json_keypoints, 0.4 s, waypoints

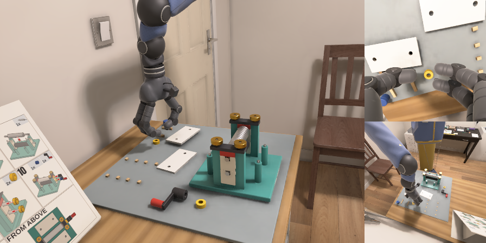R 904 -222 54, 1 -2 -100, 71 71 -1, 27, tips 0 -26 158, 15 24 160, -15 24 160. Camera 778 612 429, 7 -92 -38, -100 -4 -8
{"arm": {"points": [903.1, -218.8, 173.8, 887.0, -238.3, 54.1, 920.6, -204.8, 53.6], "thumb": [0.0, -25.7, 158.5], "index": [15.2, 24.3, 160.2], "middle": [-15.2, 24.1, 160.4]}}

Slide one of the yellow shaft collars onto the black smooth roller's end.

{"arm": {"points": [922.5, -229.4, 158.3, 907.7, -249.3, 38.5, 941.4, -216.0, 38.2], "thumb": [0.0, -25.9, 158.1], "index": [15.2, 24.8, 160.3], "middle": [-15.2, 24.0, 160.5]}}
